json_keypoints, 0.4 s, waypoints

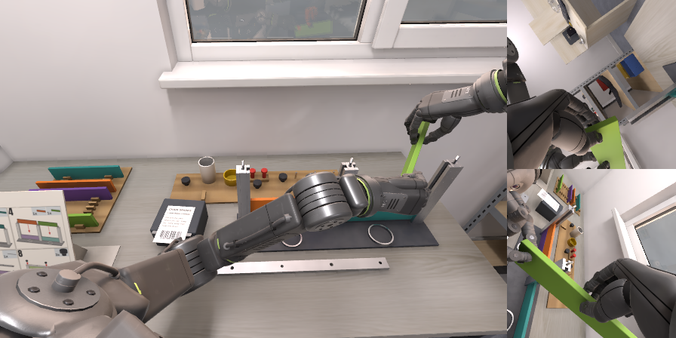R 642 -20 328, 27 3 -96, 0 100 3, 4, tips 12 31 105, 21 47 106, 5 47 105, -8 34 52, -17 33 47. L 541 -18 290, 98 -5 -17, 5 100 1, 2, tips 12 -31 104, 19 -46 105, 5 -47 105, -9 -36 47, -19 -35 43. Base. Head 32 41. Camera 126 45 604, 63 40 -66, 53 -85 0
{"right": {"points": [609.6, -23.7, 443.4, 641.7, -32.2, 327.5, 641.7, -8.4, 328.2], "thumb": [12.5, 30.5, 104.6], "index": [21.3, 46.9, 105.9], "middle": [4.6, 47.1, 104.7], "ring": [-8.3, 33.8, 52.2], "little": [-17.4, 32.9, 47.0]}, "left": {"points": [422.6, -12.5, 310.6, 541.2, -7.1, 289.9, 540.0, -29.5, 289.8], "thumb": [12.1, -31.4, 103.6], "index": [19.3, -46.3, 104.9], "middle": [5.5, -46.7, 105.2], "ring": [-9.0, -35.7, 47.3], "little": [-18.5, -35.3, 43.0]}, "base": [0.0, 0.0, 0.000], "head": [0.560, 0.723]}

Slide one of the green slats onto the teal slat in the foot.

{"right": {"points": [609.5, -23.8, 443.3, 641.6, -30.4, 327.5, 641.6, -10.4, 328.0], "thumb": [14.4, 49.4, 97.0], "index": [18.3, 36.2, 101.8], "middle": [4.5, 39.1, 101.7], "ring": [-8.2, 33.9, 49.0], "little": [-17.3, 33.4, 44.0]}, "left": {"points": [423.1, -11.8, 310.6, 541.8, -6.2, 290.2, 540.7, -28.8, 290.1], "thumb": [12.2, -30.2, 103.7], "index": [19.0, -47.3, 104.9], "middle": [5.6, -47.8, 105.3], "ring": [-9.1, -35.9, 47.3], "little": [-18.0, -34.5, 43.5]}, "base": [0.0, -0.1, 0.000]}
